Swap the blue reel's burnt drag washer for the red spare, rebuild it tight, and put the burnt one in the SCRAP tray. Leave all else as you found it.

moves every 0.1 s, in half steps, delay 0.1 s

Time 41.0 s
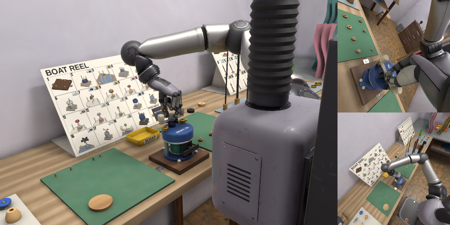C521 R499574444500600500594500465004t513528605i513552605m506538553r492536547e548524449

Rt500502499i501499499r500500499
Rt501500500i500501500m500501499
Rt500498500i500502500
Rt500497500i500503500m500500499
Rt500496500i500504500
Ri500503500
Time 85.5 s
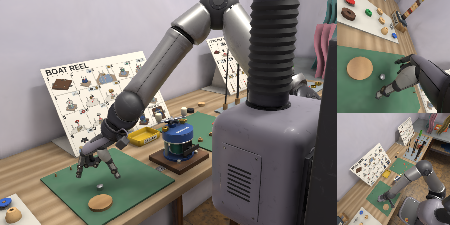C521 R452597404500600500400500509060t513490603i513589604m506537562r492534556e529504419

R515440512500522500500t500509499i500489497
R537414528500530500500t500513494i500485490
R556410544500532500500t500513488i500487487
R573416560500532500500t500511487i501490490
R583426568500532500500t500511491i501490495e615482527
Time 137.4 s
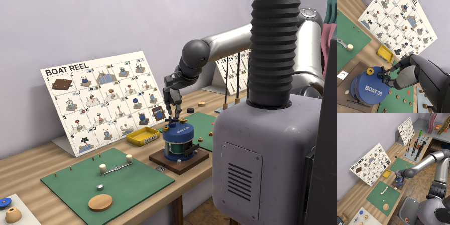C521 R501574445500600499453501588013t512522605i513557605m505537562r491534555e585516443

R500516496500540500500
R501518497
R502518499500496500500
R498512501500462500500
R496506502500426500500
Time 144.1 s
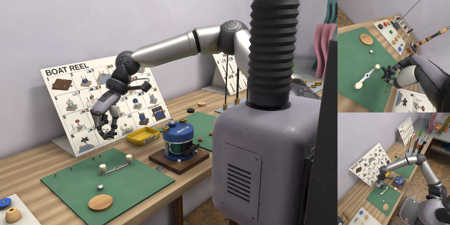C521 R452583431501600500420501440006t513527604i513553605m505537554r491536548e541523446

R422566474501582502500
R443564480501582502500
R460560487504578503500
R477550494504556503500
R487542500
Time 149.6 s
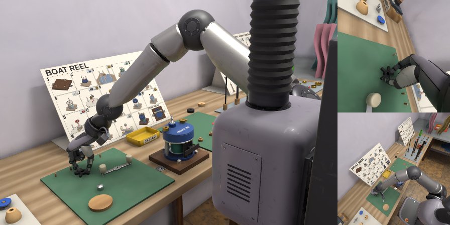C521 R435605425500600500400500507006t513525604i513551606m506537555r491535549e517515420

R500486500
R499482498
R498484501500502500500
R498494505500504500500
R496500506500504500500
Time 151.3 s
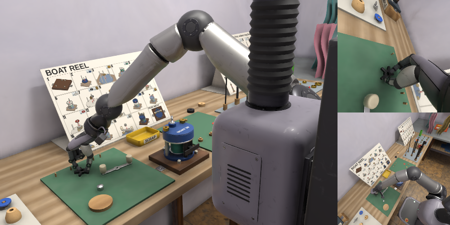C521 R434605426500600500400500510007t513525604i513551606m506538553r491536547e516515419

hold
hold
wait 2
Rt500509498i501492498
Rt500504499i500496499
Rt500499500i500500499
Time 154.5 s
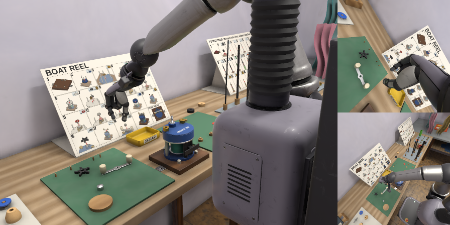C521 R464571436500600500416500554015t513520604i513559606m505537562r491534556e544490399

R582490526500524500500e613510600
R590490531500526500500e625528610
R600492535503530501500e633550612
R606498536503534501500e634572610
R607504535503536501500e626586598
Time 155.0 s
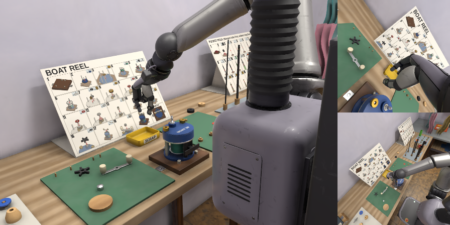C521 R483569442500600499427501568015t513520604i513559606m505537562r491534556e568493418

R599512533502536499500e605590579
R583516527501534497500e578578557
R566520520501530497500e554566540
R547524512e539558532
R531524509e527550527
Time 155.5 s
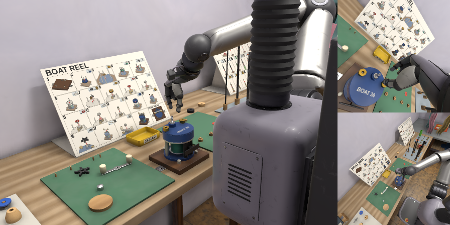C521 R503571449499600500447499585015t513520604i513559606m505537562r491534556e590511435

R515516504499504498500e513530518
hold
hold
R499500498
hold
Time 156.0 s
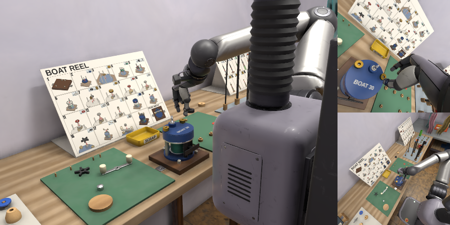C521 R507574450500600500451500587015t513520604i513559606m505537562r491534556e594517439

R500500500
R502502499e503510505
R502506499e503516510
R502512499e500520513
R499516498e498520514
R499520498e498520514
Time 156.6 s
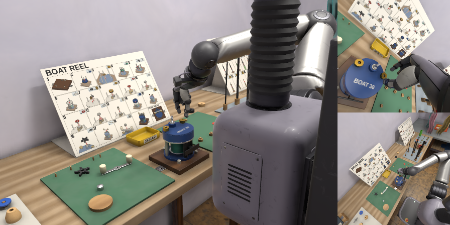C521 R508576450500600500451500587015t513520604i513559606m505537562r491534556e594519440

R499522498e498520514
R499520498e498520514
R499518498e497518513
hold
hold
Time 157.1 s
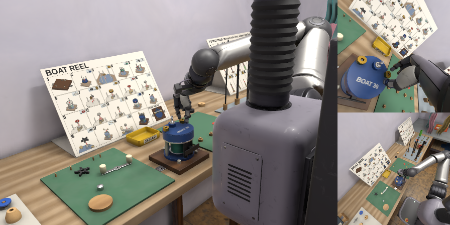C521 R508580450500600500451500587015t513520604i513559606m505537562r491534556e594524443

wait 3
Rt500506500i500494500
R497498499502500499500t500510500e498508505
Rt499507500i500494499
Ri500494500
R497500499t500502499i500495499
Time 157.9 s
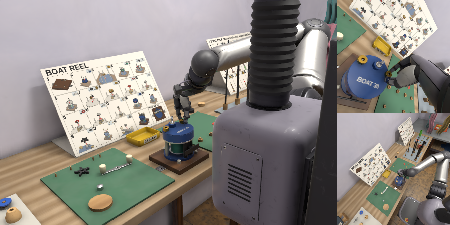C521 R508580450500600500451500587007t513525605i513553606m505537562r491534556e593525444

Rt501507498i501492498m500500498r500500498
Rt501511496i502489496m500500497
Rr500500497
Rt501513496i502489496m500500497
Rr500500498
Rm500500497r500500498
hold
Rt501512497m500500497r500500498
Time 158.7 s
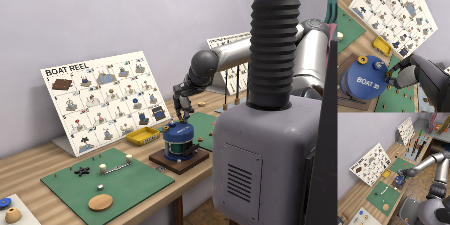C521 R507580450500600500451500587006t513526604i513551605m505537557r491534551e593525444

hold
R496498497m500500498r500501498
hold
Rm500501498r500501498
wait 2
R496500497500456500500t502512496r500501499e537568515
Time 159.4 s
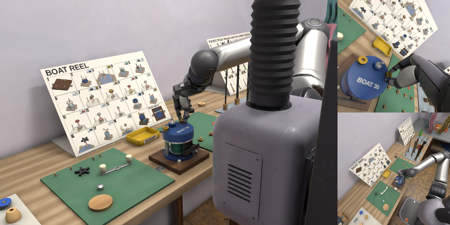C521 R507580450500600500451500587006t512526604i513551605m505538553r491535548e593525444

R496500497499414498500e562610516
R500500500498384501500
R498500501500376500500
R497498499501372502500
R496498500501372502500
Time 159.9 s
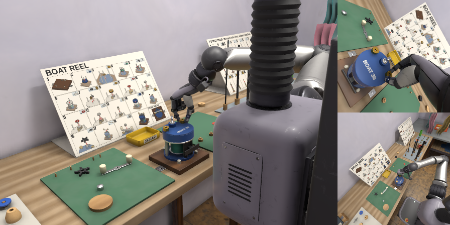C521 R507580450501600499407501536006t513526604i513551605m505538553r491536547e602542446

R497498499501372502500
R496498497501372502500
R496498497501372502500
R496498497499372503500
R496498497498372501500
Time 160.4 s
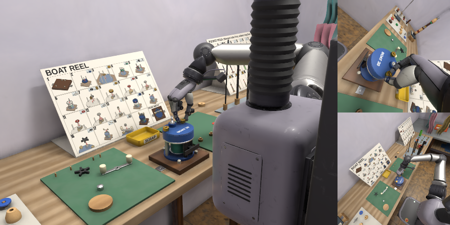C521 R507580450501600501417501445006t514526604i513551605m505538553r491536547e598540448

R496500497498372501500
R498500496498372501500e396478525
R498498496498372501500
R498498496500372500500
R498500496500372500500
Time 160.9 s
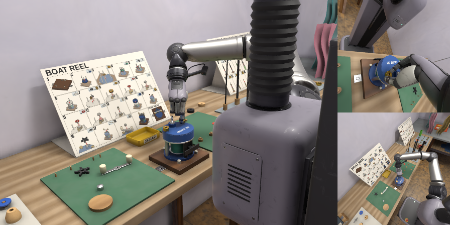C521 R507580450500600500498500400006t514526604i513551605m505538553r491536547e577533454

R500500496500374500500
R501500497500374500500e427470488
R501498497502372499500t499511497i502488496e437456478
R502498499502380499500t499509498i502489497e452454475
R502498499502416499500t498505499i501493498
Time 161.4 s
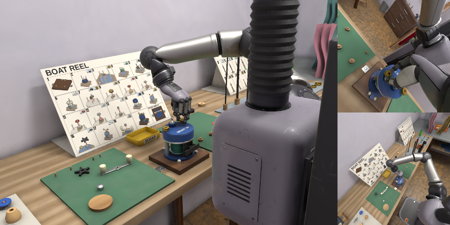C521 R507580449500600500581500441005t514527604i513551605m505538553r491536547e559528453

R500498500500456500500t499504499m500499501r500500501
Ri501493498m500499502r500500502
hold
Rt500505499m500500502
Rt500506499i501491498m500500501
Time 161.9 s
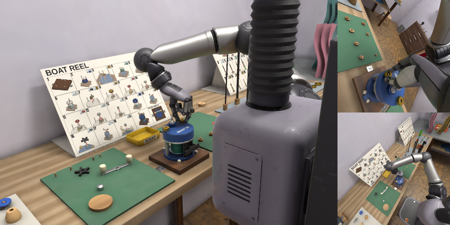C521 R507580449500600500594500466006t513526604i513552606m505537555r491536549e555524451

Rt500504499i501495499
Rt500501500i500499500m500500499
Rt500498500i500501500
Rt500497500i500502500
Rt500496500i500503500
Rt500496500i500504500
Rt500498500
Rt500499500i500502499m500499502r500499502
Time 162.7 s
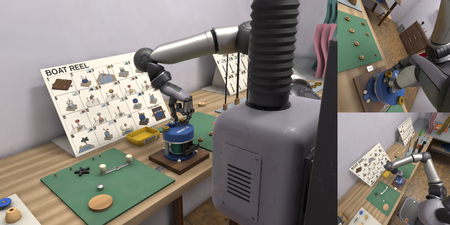C521 R507580449500600500594500466012t513522605i513557606m505537554r491536549e555524451

Rm500500504r500499504
Rm500500505r500498505
R501500497500520500500m500500505
R499500498500560500500m500500502r500499503
R499498498500598500500m500500502
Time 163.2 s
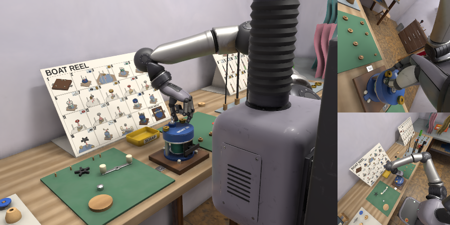C521 R507580449500600500592500460013t513521605i513558605m505536560r491534554e555525451

R497498499502620499500m500500502
R497498499500626500500
R497498499500628500500
R500498500500628500500
R500498500500628500500
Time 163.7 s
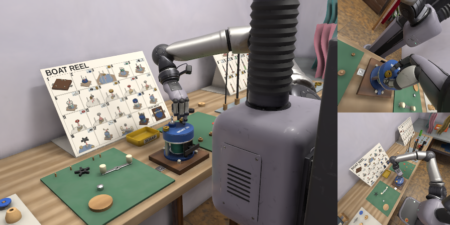C521 R506581450500600501525501403013t513521605i513558605m506536562r491533556e565526452

R499498498500628500500e604518488
R499498498500628500500
R499498498498628501500
R499498498498628501500e601526469
R499498498498626501500e594548473
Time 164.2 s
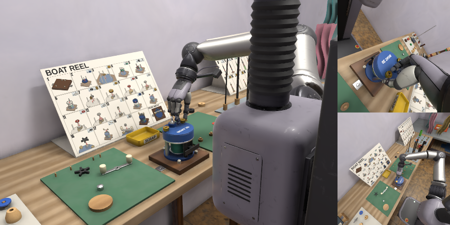C521 R507581450501600501434501425013t513521605i513558605m505536562r491533556e587529449

R499498498500624500500e578564481
R497498499501624502500e561572487
R497498499501624502500e538564494
R497496499501624502500e513542503
R500496500501626502500e491510509
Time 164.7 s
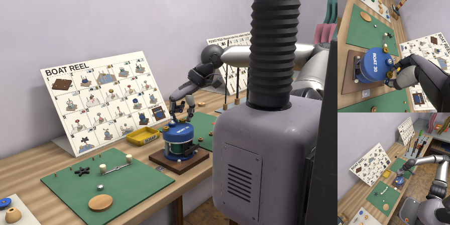C521 R507581450502600500400502508013t513521605i513558605m506536562r491533556e603541445

R498498501501630502500
R498498501503630501500e442428514
R498498501503630501500
R499498498503630501500
R499496498504616503500
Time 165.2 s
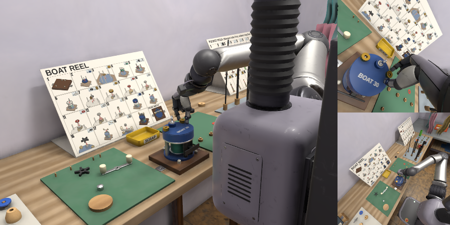C521 R507581450501600499450501586013t513521605i513558605m506536562r491533556e595533447

R499498498503578501500
hold
R500500500500512500500
hold
R499498498
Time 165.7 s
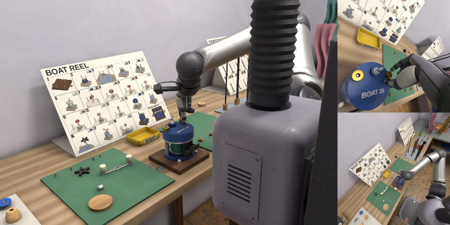C521 R507580450500600500492500600013t513521605i513558605m506536562r491533556e581520446

Rt500505500i500495500
Ri500491500
Rt500505500i500496500
Rt500500499i500495500
R498500496500486500500t500503499i500497499
R499500498500448500500t500508498i501493498m500500499r500501498e554544509
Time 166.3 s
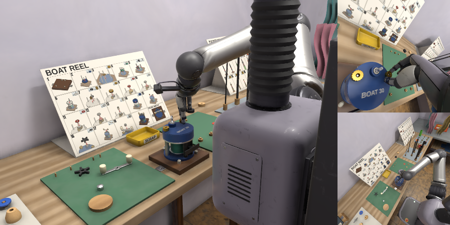C521 R507580450500600500492500600008t513524605i513553605m506536562r491533556e581520446

R499500498498408501500t501512497i502489496m500500497r500500497
R499498498498384501500
R497498499501374502500i502489496m500500497r500500498
R496498497501372502500m500500497r500500498
R496498497501370502500r500500498
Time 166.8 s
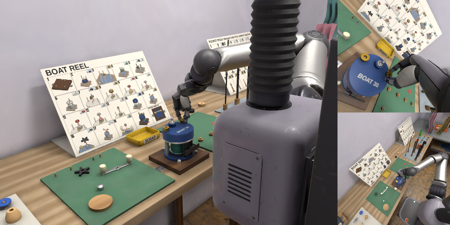C521 R507580450501600499435501576005t514527604i513552605m506536559r491534553e597535447

R496498497501370502500m500500497r500500498
R497498499501370502500
R496498500501372502500t500510497m500500497r500501498
R496498500501372502500
R496498497501370502500e438468529
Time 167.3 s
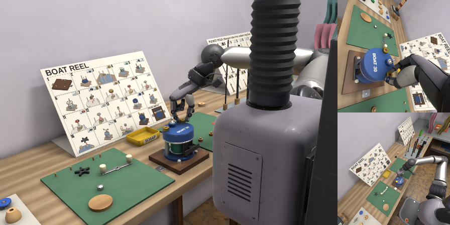C521 R507580450501600500401501489005t514526604i513551605m506537555r491534550e602544446

R496498497499370503500t499511497m500501499r500501498
R496500497499370503500
R498498496498370501500
R497498495500370500500
R497498495500370500500
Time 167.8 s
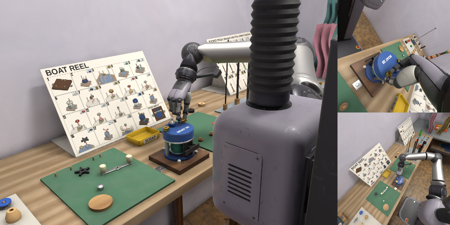C521 R507580450500600500453500412006t514526604i513551605m506538553r491535547e586537453

R498500496500370500500
R500500496499370498500e405490507
R500498496501370497500e413480497
R500498496502370499500e423462485
R500498496502370499500e434450475
